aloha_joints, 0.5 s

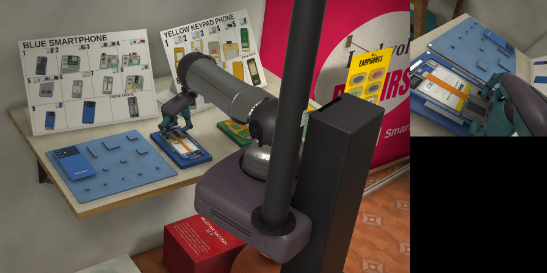R joints 18 95 -59 40 94 96 -130, 577 -250 17, -10 5 -99, 29 96 2, 30, tips 15 16 108, 17 78 108, 6 45 65, -10 42 57, -22 41 52. Torso joints 855. Base. Camera -525 971 1042, 53 -66 -53, -75 -66 7
[0.321, 1.652, -1.026, 0.691, 1.635, 1.678, -2.262, 0.31, 0.015, 0.016, 0.108, 0.017, 0.078, 0.108, 0.006, 0.045, 0.065, -0.010, 0.042, 0.057, -0.022, 0.041, 0.052, 0.855, 0.000, 0.000, 0.000]

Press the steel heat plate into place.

[0.190, 1.587, -0.991, 0.923, 1.666, 1.590, -2.421, 0.32, 0.015, 0.016, 0.107, 0.016, 0.079, 0.108, 0.006, 0.043, 0.072, -0.010, 0.040, 0.064, -0.022, 0.040, 0.056, 0.855, 0.000, 0.000, 0.000]
